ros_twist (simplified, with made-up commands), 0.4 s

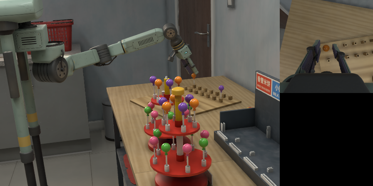R 919 277 108, 49 9 -87, 18 -98 0, 37. Base. Camera 358 -1520 544, 14 95 -28, 98 -17 -6

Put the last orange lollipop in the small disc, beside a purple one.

twist: {linear: {x: 0.000, y: 0.000, z: -0.053}, angular: {x: 0.00, y: 0.00, z: 0.00}}
gripper: {position: 0.037}
cmd_vel: {linear: {x: 0.000, y: 0.000}, angular: {z: 0.000}}
